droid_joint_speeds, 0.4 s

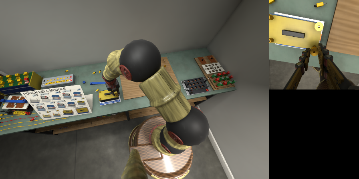R joints -38 11 39 97 0 32 -161, 425 315 122, 0 0 -100, 33 -95 0, 22. Torso joints 272. Camera 39 190 942, 45 -5 -89, -9 -100 0

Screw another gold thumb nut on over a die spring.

[0.00, 0.01, 0.01, 0.00, 0.00, -0.02, 0.00, 0.88, 0.000]
